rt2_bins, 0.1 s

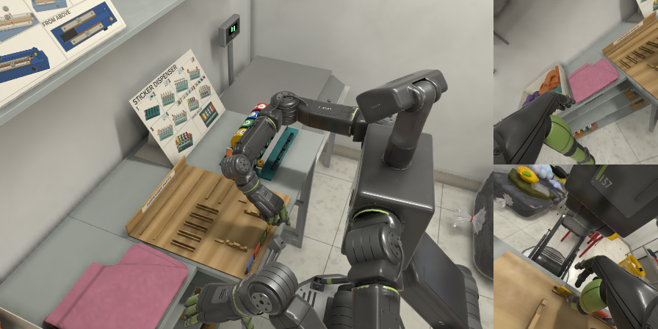R 318 21 844, -1 -1 -100, -100 10 1, 38, tips 15 30 124, 24 103 125, 6 63 125, -10 40 66, -21 39 60. L 311 441 1019, -1 0 -100, -100 0 1, 96, tips 15 12 123, 21 -106 124, 4 -106 125, -13 -107 122, -28 -104 102. Base. Camera 147 783 1792, 23 -70 -68, -95 -31 0

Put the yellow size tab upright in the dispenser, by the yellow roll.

0 128 128 127 128 128 128 169 129 133 126 128 124 129 128 126 126 128 128 127 128 129 127 128 128 128 128 128 128 0 128 128 128 128 128 128 128 128 128 128 128 128 128 128 128 128 128 128
